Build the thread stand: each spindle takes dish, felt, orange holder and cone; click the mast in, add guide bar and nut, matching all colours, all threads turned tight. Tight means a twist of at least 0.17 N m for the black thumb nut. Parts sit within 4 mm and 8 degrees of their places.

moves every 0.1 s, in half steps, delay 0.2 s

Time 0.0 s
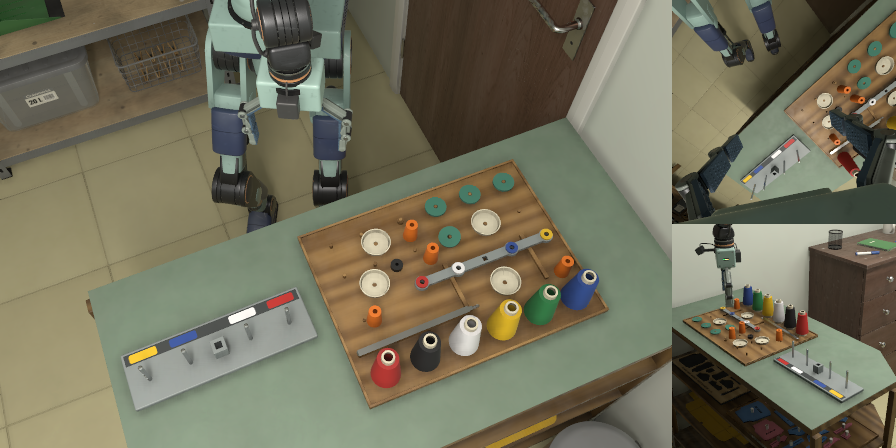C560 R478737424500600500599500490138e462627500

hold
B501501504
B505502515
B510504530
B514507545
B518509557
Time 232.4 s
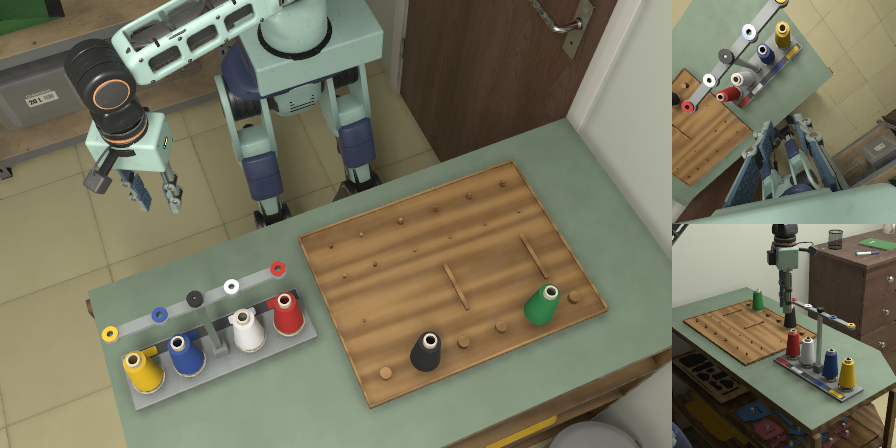C560 R426725389500600500400500509036e496651441

hold
hold
hold
hold
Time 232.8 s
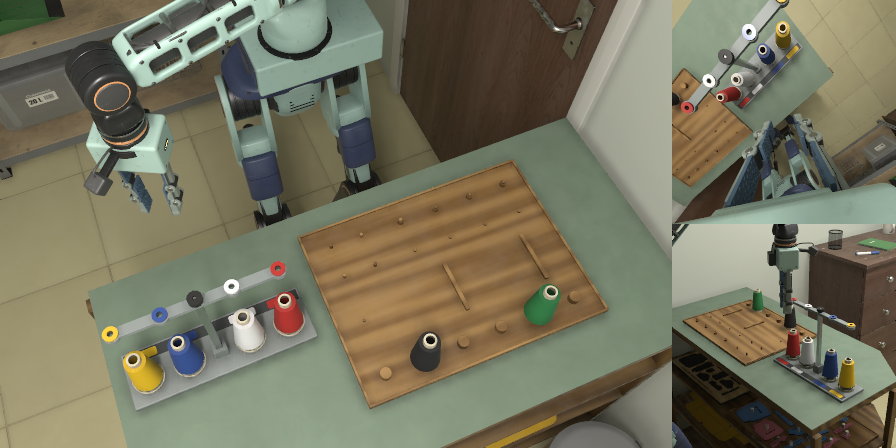C560 R426725388500600500400500509036e496651441

hold
hold
hold
hold
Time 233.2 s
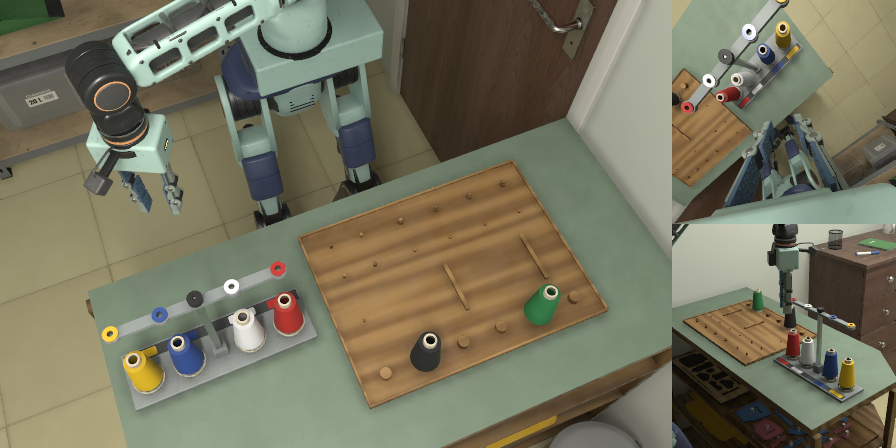C560 R426725388500600500400500509036e496651441

hold
hold
hold
hold
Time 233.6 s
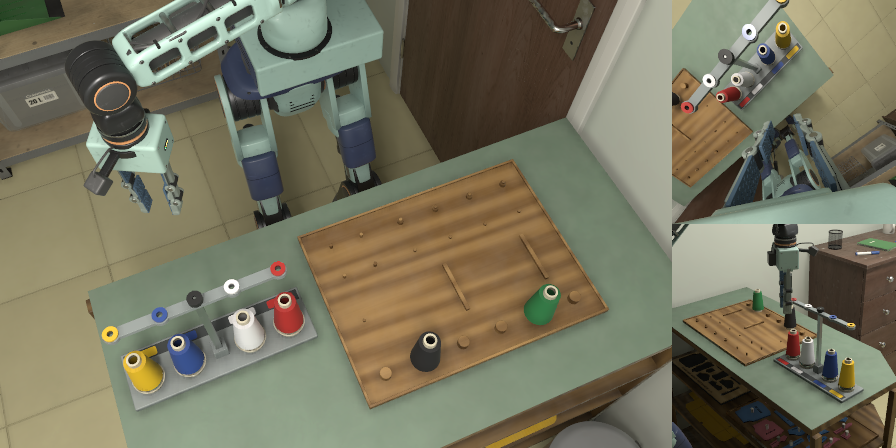C560 R426725388500600500400500509036e496651441

done
